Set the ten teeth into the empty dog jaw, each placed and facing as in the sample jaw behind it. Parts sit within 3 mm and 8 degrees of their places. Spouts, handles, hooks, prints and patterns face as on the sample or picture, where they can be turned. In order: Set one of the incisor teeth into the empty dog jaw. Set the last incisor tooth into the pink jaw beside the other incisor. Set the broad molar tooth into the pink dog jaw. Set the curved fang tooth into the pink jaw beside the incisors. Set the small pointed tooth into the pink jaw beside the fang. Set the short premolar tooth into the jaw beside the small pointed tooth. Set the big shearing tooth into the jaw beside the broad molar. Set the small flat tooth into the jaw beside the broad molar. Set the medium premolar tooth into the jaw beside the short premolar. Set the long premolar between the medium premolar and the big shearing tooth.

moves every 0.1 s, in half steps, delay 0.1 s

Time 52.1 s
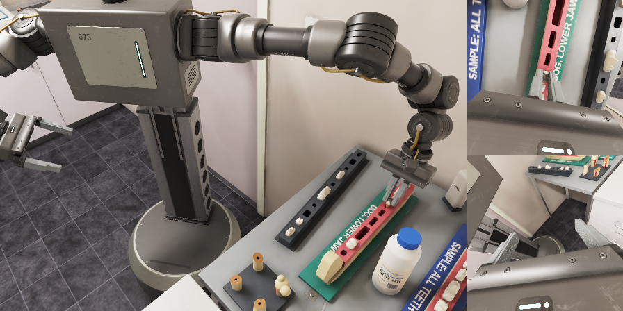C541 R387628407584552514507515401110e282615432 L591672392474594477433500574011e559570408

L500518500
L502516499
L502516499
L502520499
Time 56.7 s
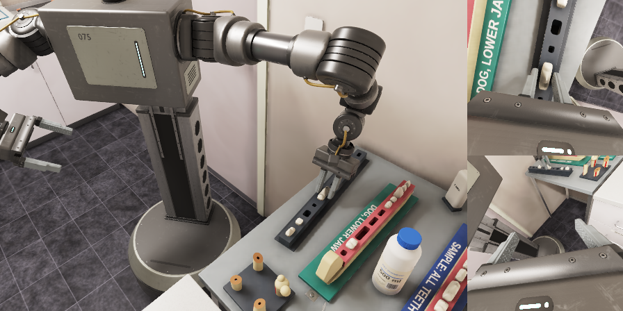C541 R387628407584552514507515401110e282615432 L553682410478594475425500567028e547571394

L500500500
hold
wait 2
L500492500
L500482500
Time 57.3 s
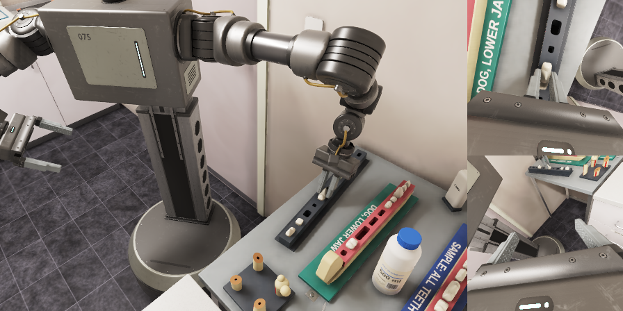C541 R387628407584552514507515401110e282615432 L553681410478594475425500567018e547571394

L501466497
L503452494
L508444477500502500500
L515448457500504500500
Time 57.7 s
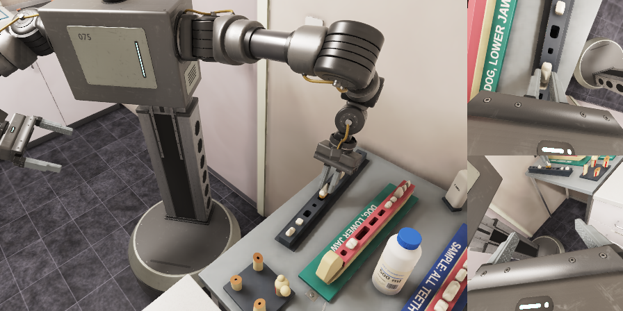C541 R387628407584552514507515401110e282615432 L554675409478594475425500567018e545566392

L527464433500506500500
L534480413500506500500
L539490398500508500500
L544496393498508501500
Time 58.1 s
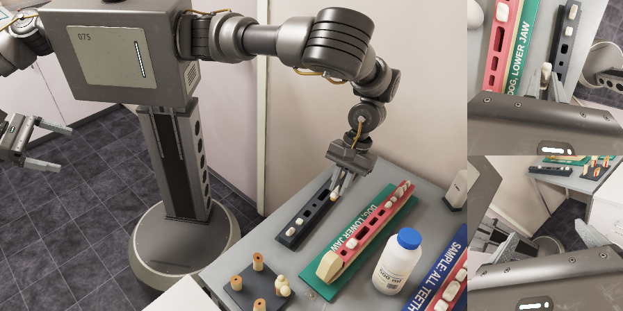C541 R387628407584552514507515401110e282615432 L559667396477594476428500569018e538560388

L537500406498506501500
L531504423499506498500
L521506447e509510504
L512508468e510506506
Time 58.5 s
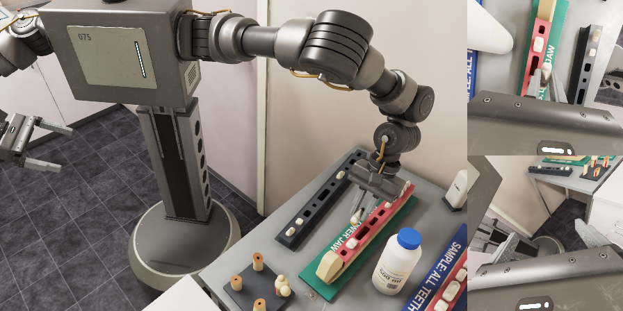C541 R387628407584552514507515401110e282615432 L567667376475594478432499573018e537562387

L506506485
hold
hold
L499498503498502501500
